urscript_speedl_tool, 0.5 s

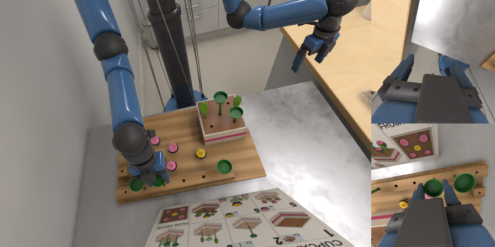R -174 573 133, 4 98 -20, -99 0 -16, 48. L 397 550 552, 0 100 0, -94 0 -35, 94. Base. Camera 697, -13 86 50, 99 15 0

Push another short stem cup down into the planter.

speedl(in_tool([0.011, 0.000, -0.058, 0.00, 0.00, 0.00]), a=5) # right
rq_move(134) # right
speedl(in_tool([0.000, 0.000, 0.000, 0.00, 0.00, 0.00]), a=5) # left
rq_move(0) # left
set_base([0.000, 0.000, 0.000])
